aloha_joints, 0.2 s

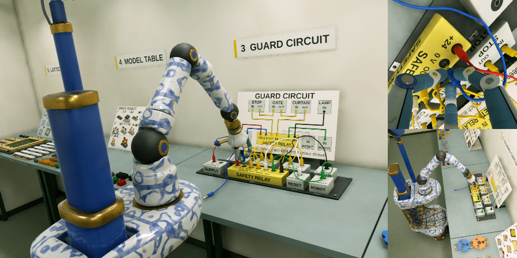R joints -7 37 -8 107 36 15 -43, 615 28 837, 40 8 -91, 89 18 41, 13, tips 0 -17 146, 12 4 147, -13 5 146. Torso joints 499. Base. Camera -554 -710 1322, 74 63 -24, 63 -77 -12
[-0.127, 0.653, -0.138, 1.861, 0.625, 0.257, -0.745, 0.09, 0.000, -0.017, 0.146, 0.012, 0.004, 0.147, -0.013, 0.005, 0.146, 0.499, 0.000, 0.000, 0.000]

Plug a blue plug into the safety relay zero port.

[-0.127, 0.653, -0.139, 1.860, 0.625, 0.258, -0.744, 0.12, 0.000, -0.018, 0.147, 0.015, 0.009, 0.146, -0.016, 0.009, 0.146, 0.499, 0.000, 0.000, 0.000]
